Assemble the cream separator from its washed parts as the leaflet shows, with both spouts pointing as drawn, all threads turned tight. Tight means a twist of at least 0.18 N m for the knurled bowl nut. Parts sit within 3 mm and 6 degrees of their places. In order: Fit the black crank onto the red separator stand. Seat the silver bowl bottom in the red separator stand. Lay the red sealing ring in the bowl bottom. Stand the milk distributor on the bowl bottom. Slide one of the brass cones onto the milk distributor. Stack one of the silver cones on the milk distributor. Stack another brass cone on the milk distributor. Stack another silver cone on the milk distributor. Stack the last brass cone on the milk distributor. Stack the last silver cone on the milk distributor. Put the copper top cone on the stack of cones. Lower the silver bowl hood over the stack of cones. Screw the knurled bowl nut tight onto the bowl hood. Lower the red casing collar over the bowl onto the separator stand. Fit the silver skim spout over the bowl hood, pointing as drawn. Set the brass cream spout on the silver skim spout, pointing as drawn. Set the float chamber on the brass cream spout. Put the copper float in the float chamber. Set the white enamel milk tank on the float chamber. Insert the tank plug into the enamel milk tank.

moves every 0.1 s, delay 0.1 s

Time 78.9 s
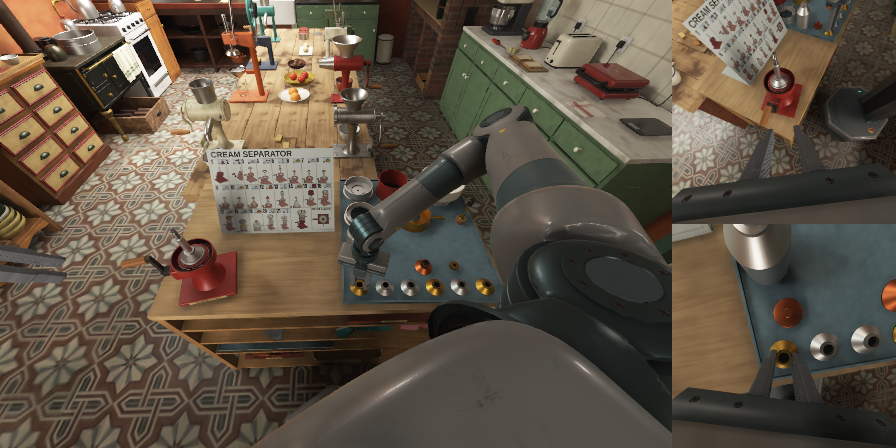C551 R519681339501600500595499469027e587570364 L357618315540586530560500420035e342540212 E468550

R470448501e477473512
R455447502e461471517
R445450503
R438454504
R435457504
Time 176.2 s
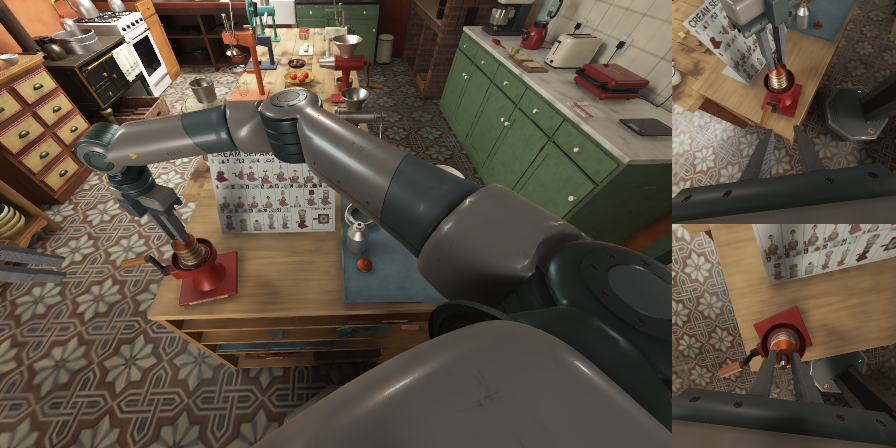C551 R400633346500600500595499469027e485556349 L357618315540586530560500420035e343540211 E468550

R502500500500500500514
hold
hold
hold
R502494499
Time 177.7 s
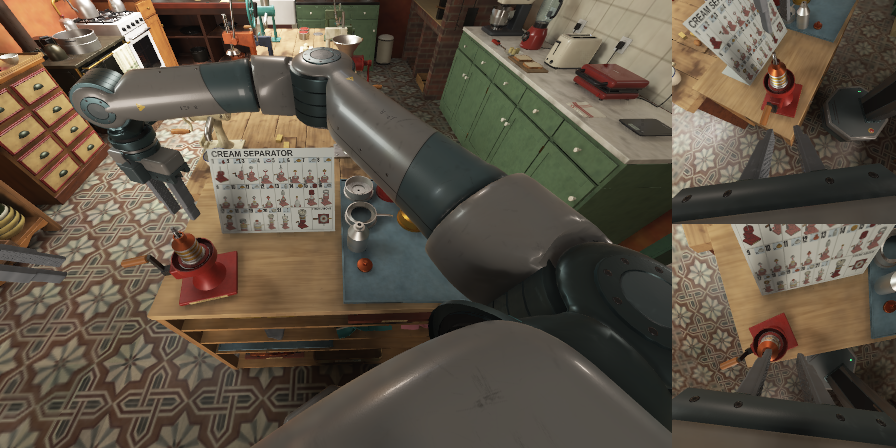C551 R414613351500600500595500469045e497544358 L357618315540586530560500420035e343540212 E468550

R573522518
R573522518
R573523518e567511520
R573522519500500500500e569509516
R573522519
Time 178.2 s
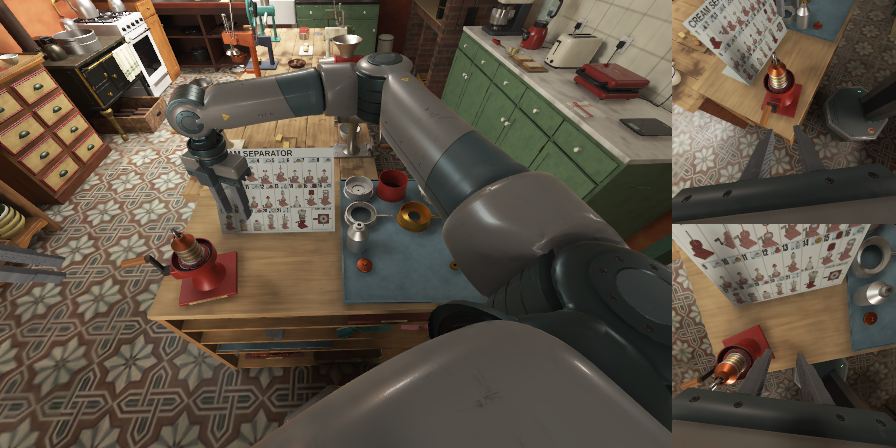C551 R441622358500600500595500469045e523549369 L357618315540586530560500420035e343541211 E468550

R574523518
R573523518
R573522518
R572522519
R572522519
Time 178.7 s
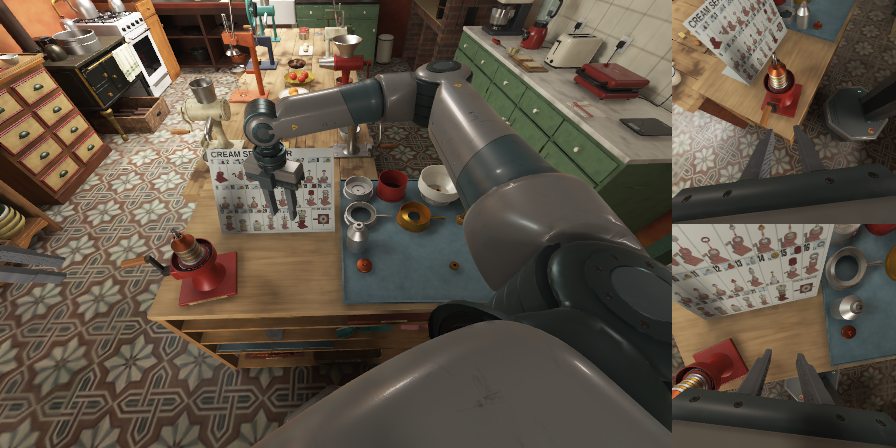C551 R471632366500600500595500469045e556553372 L357618315540586530560500420035e342541211 E468550

R572523518
R573522519e564506488
R573523518
R572522518
R572522518
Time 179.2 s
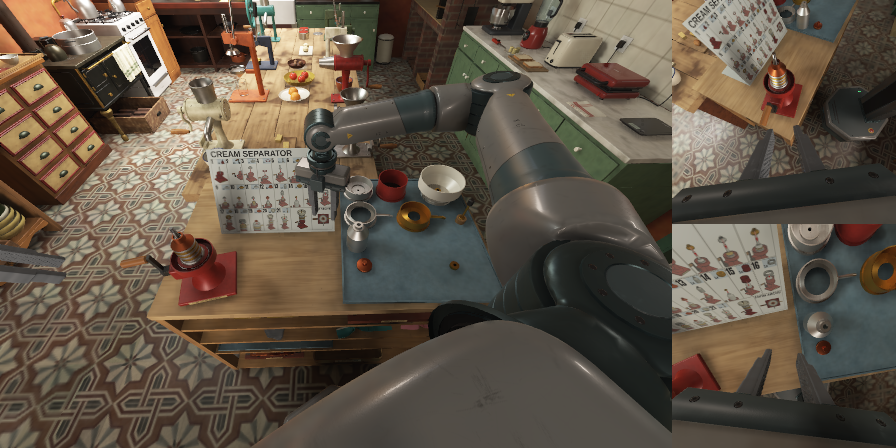C551 R495640373500600500595500469045e576556369 L357618315540586530560500420035e342540211 E468550

R568523517
R557527515
R543528511
R526524506
R513518503
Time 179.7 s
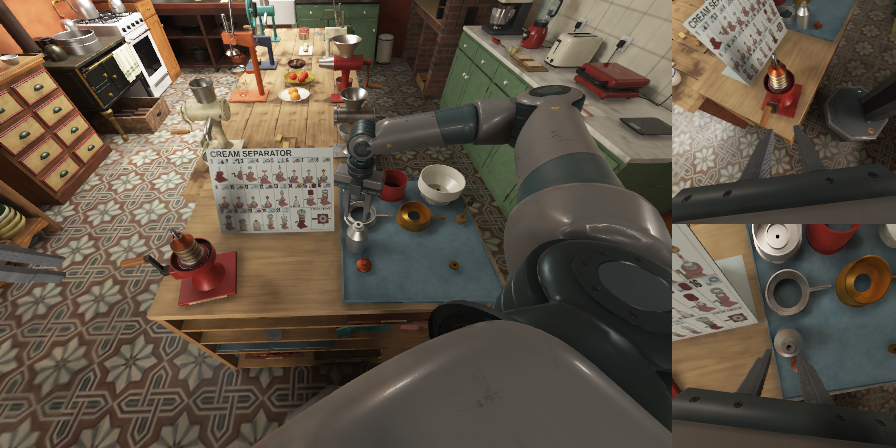C551 R518651380500600500595500469045e598559360 L357617315540586530560500420035e342540212 E468550

R505511501
R502507499e495499502
Re496497502
hold
hold
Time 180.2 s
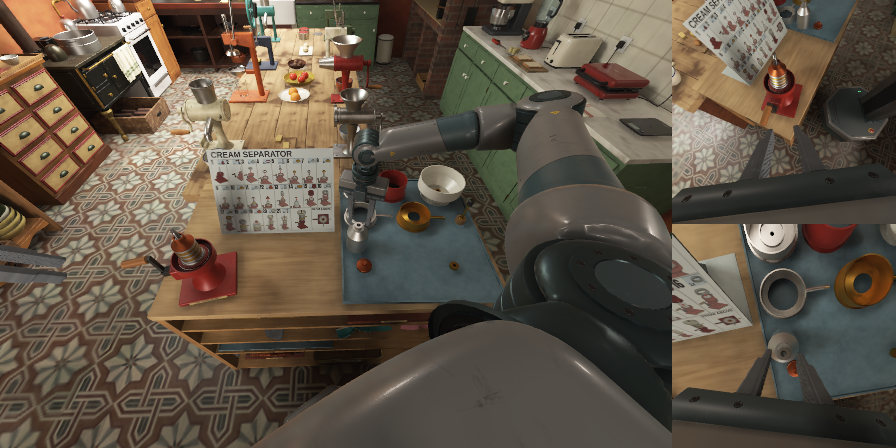C551 R520655380500600500595500469045e598560360 L357618315540586530560500420035e342541212 E468550

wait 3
R500499499
R499499499
hold
R499499499
hold
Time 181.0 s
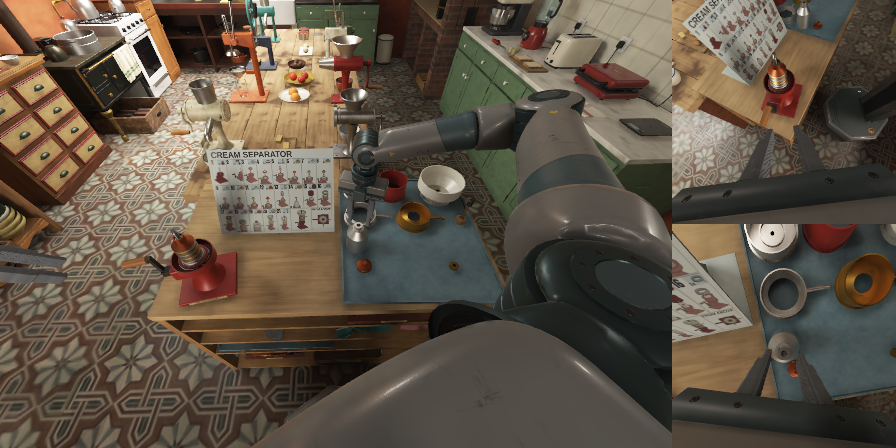C551 R519655380500600500595500469045e598560360 L357618315540586530560500420035e342541212 E468550

hold
hold
R500507499
R500515499
R500519500
R501518500
